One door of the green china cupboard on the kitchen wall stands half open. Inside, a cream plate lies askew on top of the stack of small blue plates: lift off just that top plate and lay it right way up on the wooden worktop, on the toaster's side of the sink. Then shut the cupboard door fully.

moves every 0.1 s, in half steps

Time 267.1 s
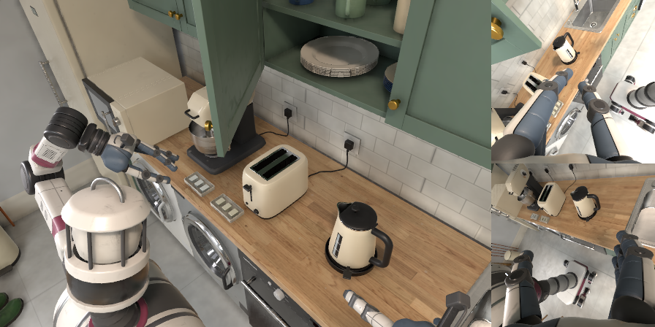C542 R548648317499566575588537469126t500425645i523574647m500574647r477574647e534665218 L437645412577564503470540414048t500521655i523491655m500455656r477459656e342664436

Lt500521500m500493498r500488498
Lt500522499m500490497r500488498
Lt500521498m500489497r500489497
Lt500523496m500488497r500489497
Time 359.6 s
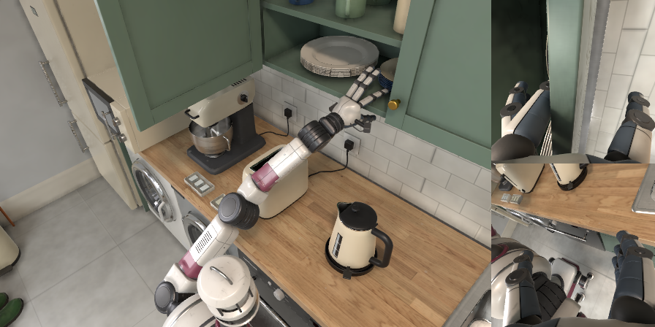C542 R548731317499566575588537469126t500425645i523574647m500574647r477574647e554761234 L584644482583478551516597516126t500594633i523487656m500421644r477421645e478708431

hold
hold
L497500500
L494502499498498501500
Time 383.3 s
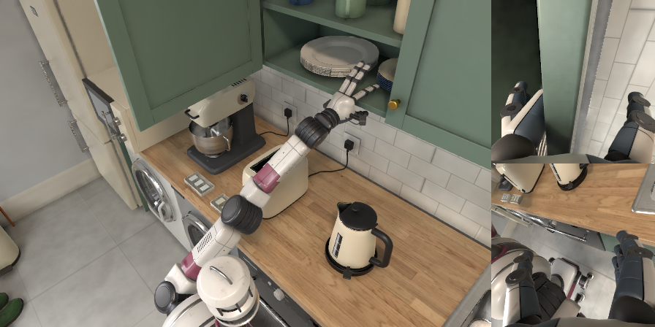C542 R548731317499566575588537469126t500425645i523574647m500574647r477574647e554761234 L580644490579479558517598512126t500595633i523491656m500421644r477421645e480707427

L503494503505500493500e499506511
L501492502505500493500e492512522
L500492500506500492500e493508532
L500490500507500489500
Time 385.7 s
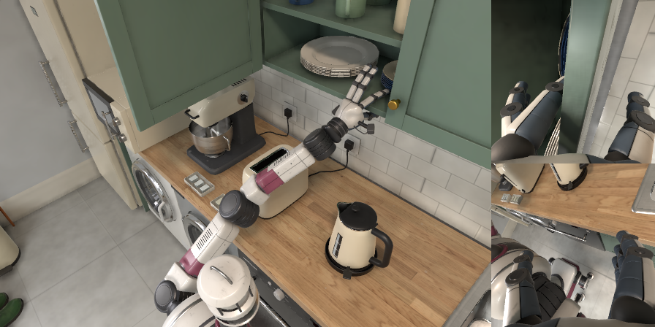C542 R548731317499566575588537469126t500425645i523574647m500574647r477574647e554761234 L584640479577460550534591522126t500594633i523504651m500421644r477421645e478712436

hold
hold
hold
L499502498498500501500
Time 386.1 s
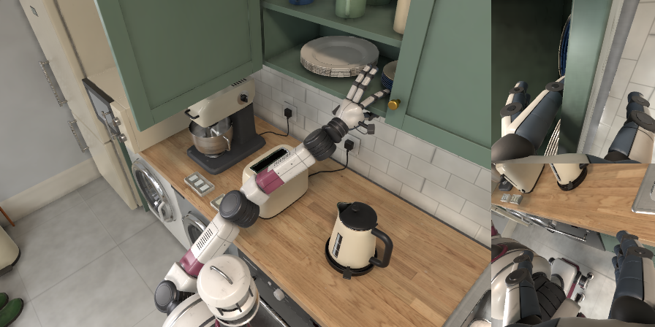C542 R548731317499566575588537469126t500425645i523574647m500574647r477574647e554761234 L584639479577459549534591522126t500594633i523504651m500421644r477421645e478712436

L499506498495500504500
L497508500495500507500
L500506500494500508500
L500506500490498510500
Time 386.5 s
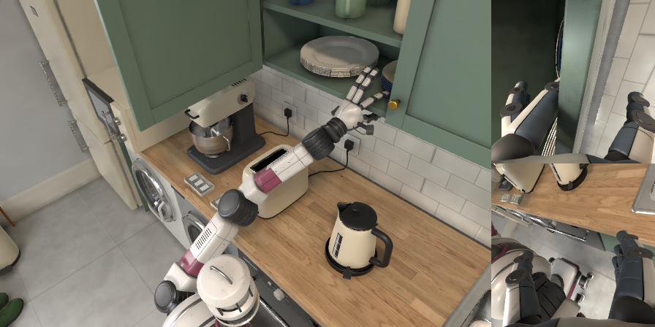C542 R548731317499566575588537469126t500425645i523574647m500574647r477574647e554761234 L584641479579466551529594519126t500594633i523501653m500421644r477421645e477711437

L499508498490498513500
L500512500491500515500
L499512498490500513500
L497508497492500509500
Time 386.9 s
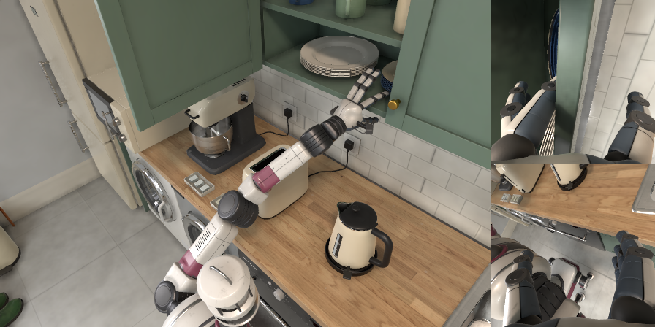C542 R548731317499566575588537469126t500425645i523574647m500574647r477574647e554761234 L584644479581477553519597512126t500594633i523492655m500421644r477421645e477709434

L495502494497502505500
L501498489504504505500
L512496480509508505500
L520498471508508504500
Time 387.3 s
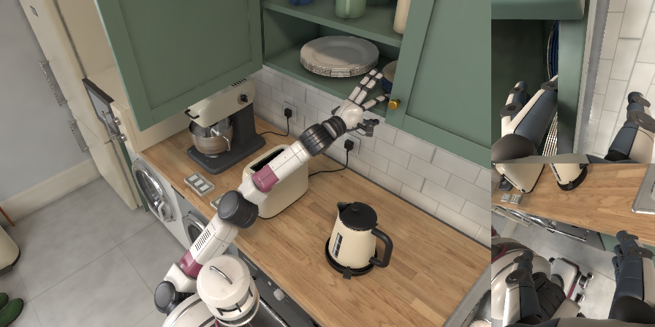C542 R548731317499566575588537469126t500425645i523574647m500574647r477574647e554761234 L586644475584479549516598515126t500594633i523491656m500421644r477421645e477708433

L518498475503506500500
L518498478500504500500
L521498478500504500500
L515498487
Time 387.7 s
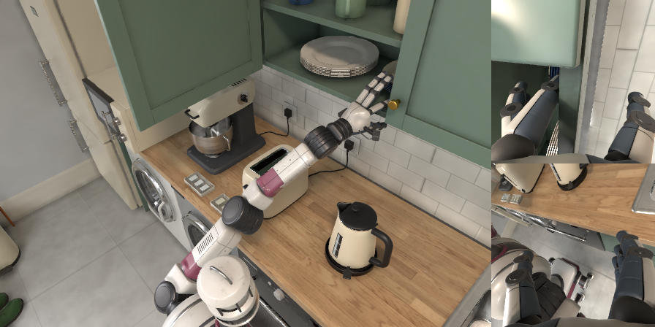C542 R548731317499566575588537469126t500425645i523574647m500574647r477574647e554761234 L590644471586478546517597515126t500594633i523491656m500421644r477421645e481708427

L508502501e521496449
L502502506e514496463
hold
hold
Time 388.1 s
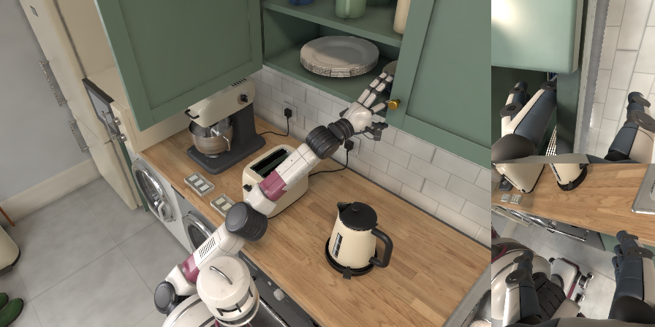C542 R548731317499566575588537469126t500425645i523574647m500574647r477574647e554761234 L590644471586478546517597515126t500594633i523491656m500421644r477421645e484707420

hold
hold
hold
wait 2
L501498502502500496500
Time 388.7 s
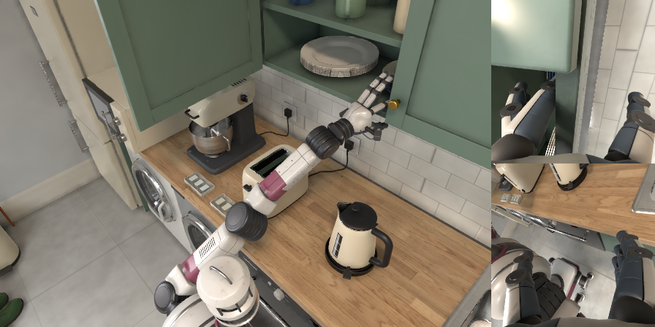C542 R548731317499566575588537469126t500425645i523574647m500574647r477574647e554761234 L590644471586478546517597515126t500595633i523491656m500421644r477421645e484707420

L504496502503500495500e500506510
L504496502503500495500e494508521
L501494502504500492500e494504528
L500492500504500492500
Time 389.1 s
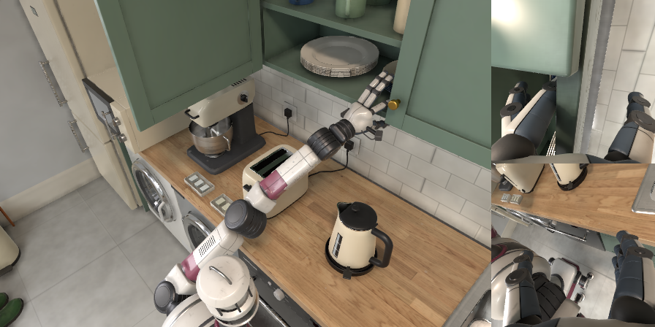C542 R548731317499566575588537469126t500425645i523574647m500574647r477574647e554761234 L591643472585472546522596518126t500595633i523495655m500421644r477421645e483708423

L500492500504500492500
L499490498505500491500
L499490498507500489500
L497490500505500488500
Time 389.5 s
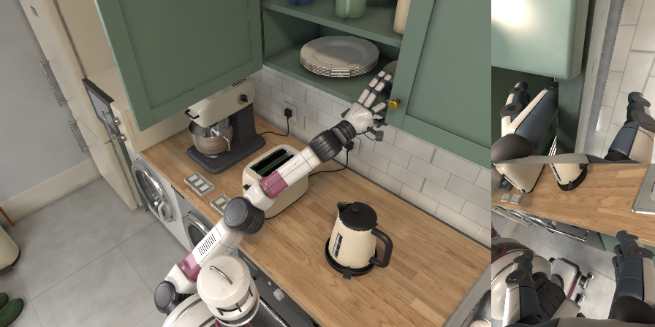C542 R548731317499566575588537469126t500425645i523574647m500574647r477574647e554761234 L591641472582465545528594521126t500595633i523502652m500421644r477421645e482709427

L499488498507500486500
L499488498507500486500
L500490500504500489500
hold
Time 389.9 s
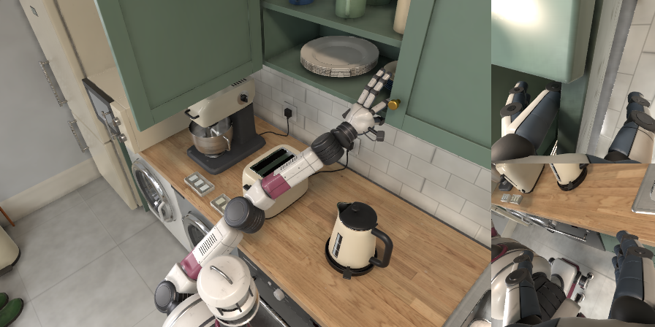C542 R548731317499566575588537469126t500425645i523574647m500574647r477574647e554761234 L591639472579457543535590525126t500594633i523505651m500421644r477421645e482710429

hold
L499498498502500499500
hold
hold
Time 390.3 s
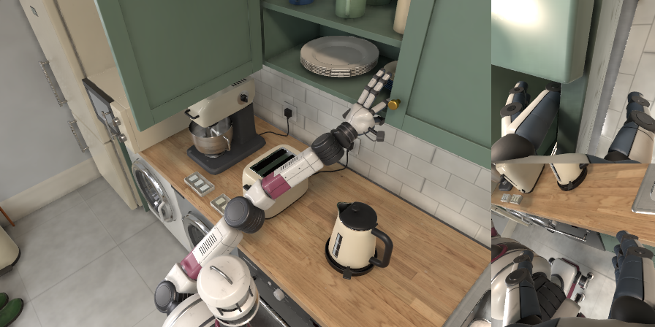C542 R548731317499566575588537469126t500425645i523574647m500574647r477574647e554761234 L591639471579457543535590525126t500594633i523505651m500421644r477421645e482711429

L494498502
L489498506
L485498513499498498500
L483498514499496498500
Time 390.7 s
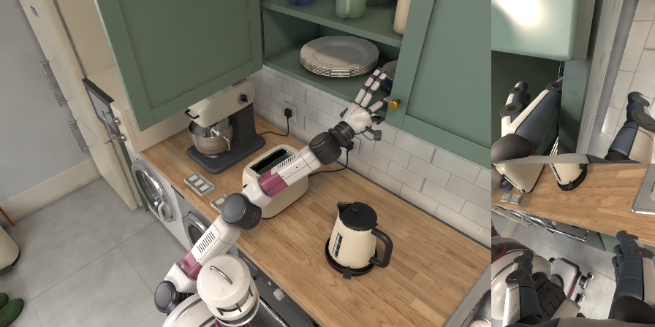C542 R548731317499566575588537469126t500425645i523574647m500574647r477574647e554761234 L589639473579457543535590525126t500594633i523505651m500421644r477421645e480710432

L481496518500496500500e488504520
L479498522500496500500e491506523
L479498525499496498500
L482498522500494497500
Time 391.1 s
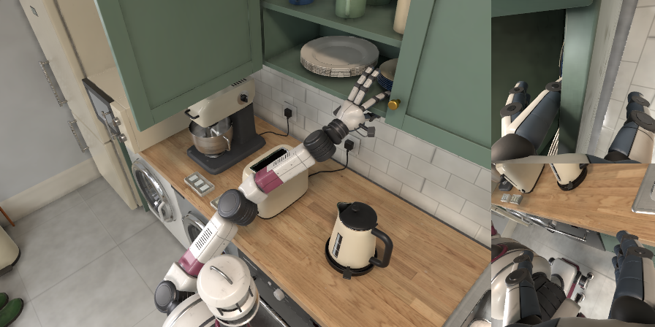C542 R548731317499566575588537469126t500425645i523574647m500574647r477574647e554761234 L585639478577457546534590526126t500594633i523505651m500421644r477421645e477711438

L485496520
L488496517500496500500
L490496513
L495496507
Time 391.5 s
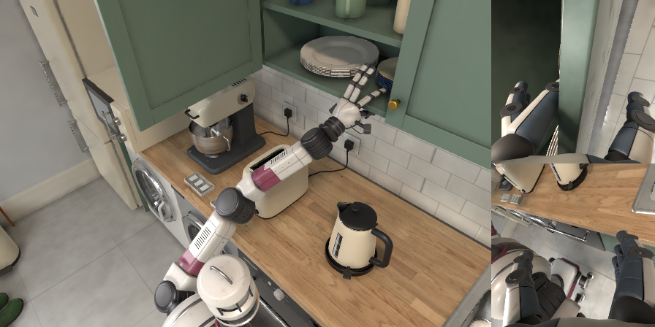C542 R548731317499566575588537469126t500425645i523574647m500574647r477574647e554761234 L582639481577457548533590527126t500594633i523505651m500421644r477421645e475711439

hold
L498496501
hold
hold
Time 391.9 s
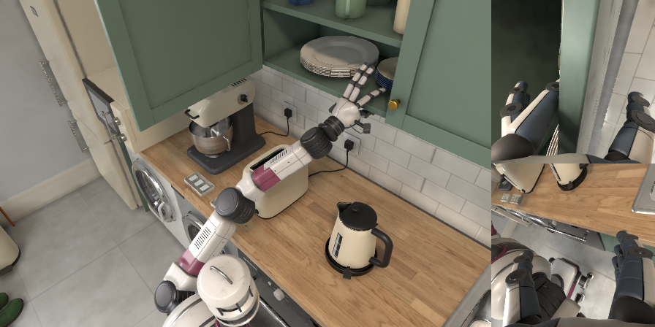C542 R548731317499566575588537469126t500425645i523574647m500574647r477574647e554761234 L582639482577457548533590527126t500594633i523505651m500421644r477421645e475711440

L499500498497500503500
L499504498494500508500
L498506501493498511500
L500506500493498511500
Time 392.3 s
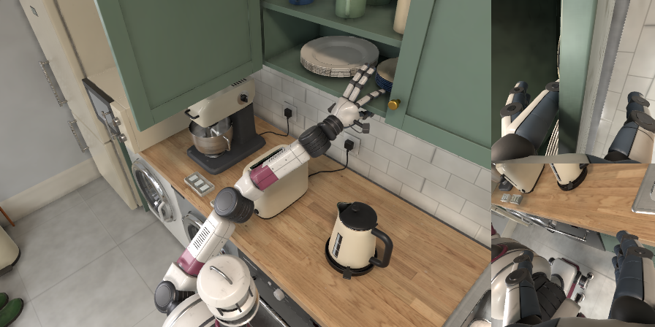C542 R548731317499566575588537469126t500425645i523574647m500574647r477574647e554761234 L582641482579464550528593524126t500594633i523503652m500421644r477421645e474710439

L500508500492500509500
L500510500492500512500
L498512501491500515500
L499510498490500516500
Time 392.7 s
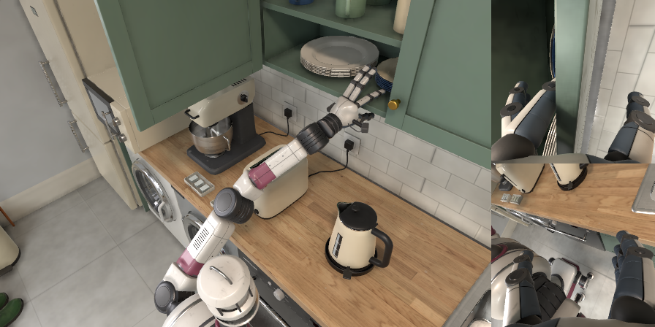C542 R548731317499566575588537469126t500425645i523574647m500574647r477574647e554761234 L582643482582475552518597518126t500594633i523493655m500421644r477421645e474708437

L496508498
L493504498498500504500
L489500512503498503500
L485496523507494505500
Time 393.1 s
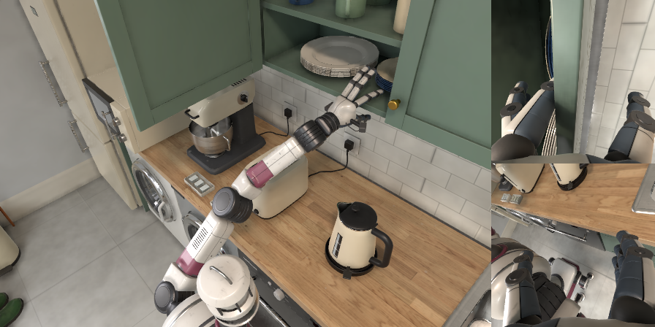C542 R548731317499566575588537469126t500425645i523574647m500574647r477574647e554761234 L581644483582478552515597517126t500594633i523491656m500421644r477421645e473707437

L486496524505494503500
L487498526501496502500
L490500526500496500500
L492500525500496500500
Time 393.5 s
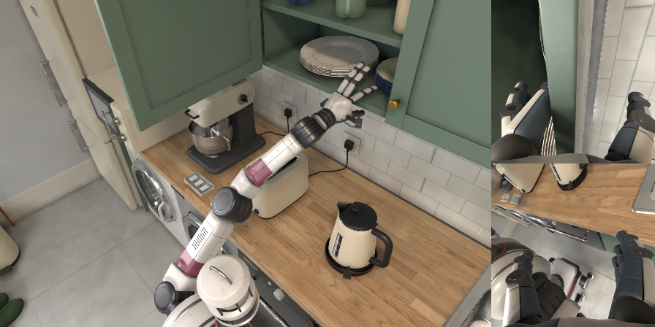C542 R548731317499566575588537469126t500425645i523574647m500574647r477574647e554761234 L578644489581479555512597520126t500594633i523491656m500421644r477421645e473707437

L495498525500496500500
L496498524500496500500
L501498514
L505500506e530498455
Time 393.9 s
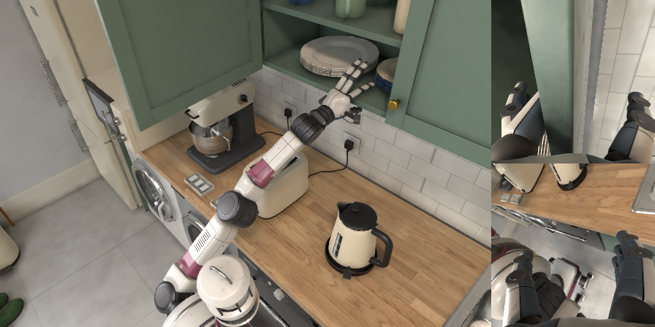C542 R548731317499566575588537469126t500425645i523574647m500574647r477574647e554761234 L577643493580479557511597520126t500595633i523491656m500421644r477421645e477707432

Le522498467
L504502499
hold
hold
hold
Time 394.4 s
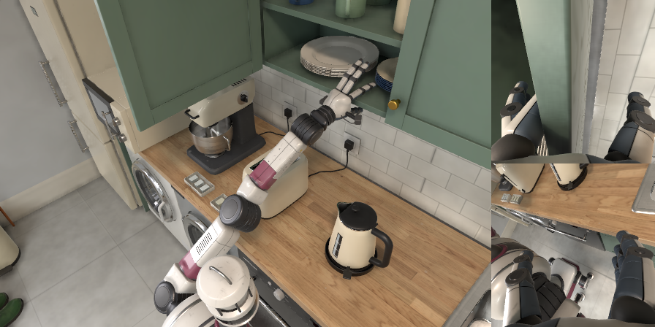C542 R548731317499566575588537469126t500425645i523574647m500574647r477574647e554761234 L578644493580479557511597520126t500595633i523491656m500421644r477421645e479707428

L503498500502500496500
L504496502503500495500e501504504
L504494502505500493500e494506518
L503494503505500493500e487510526
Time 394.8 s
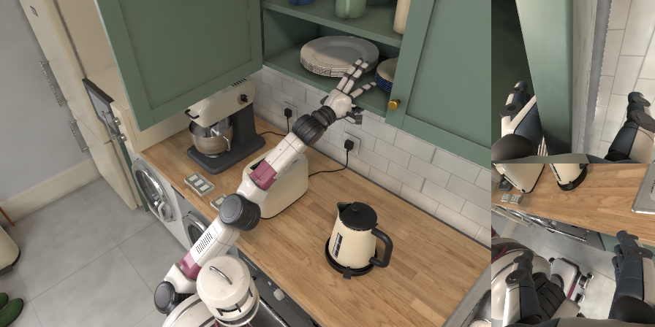C542 R548731317499566575588537469126t500425645i523574647m500574647r477574647e554761234 L578643493579476556515597522126t500595633i523493655m500421644r477421645e479707429

L501492502506500492500e487508526
L500492500508500491500
L500492500508500491500
L500490500507500489500
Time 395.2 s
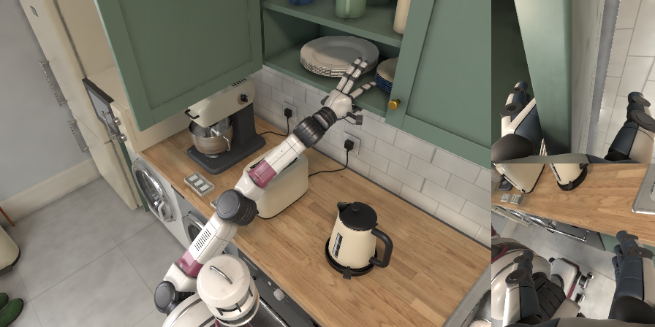C542 R548731317499566575588537469126t500425645i523574647m500574647r477574647e554761234 L578641493577469555520595526126t500595633i523499653m500421644r477421645e476709435

L500488500507500489500
L500488500508500488500
L500490500507500489500
L502492499505500491500
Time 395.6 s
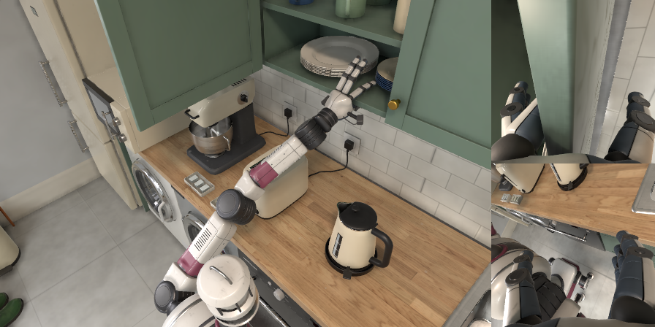C542 R548731317499566575588537469126t500425645i523574647m500574647r477574647e554761234 L578639493575461554526592530126t500595633i523504651m500421644r477421645e476710437

hold
L503496500
hold
hold
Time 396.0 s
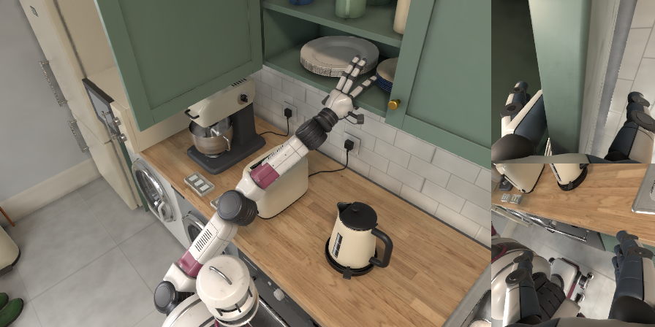C542 R548731317499566575588537469126t500425645i523574647m500574647r477574647e554761234 L578638492574459553528591531126t500594633i523491656m500421644r477421645e477710436

L491504476495504507500
L477504447490506513500
L461500424487508519500e431476541
L460500414485510523500e452486526
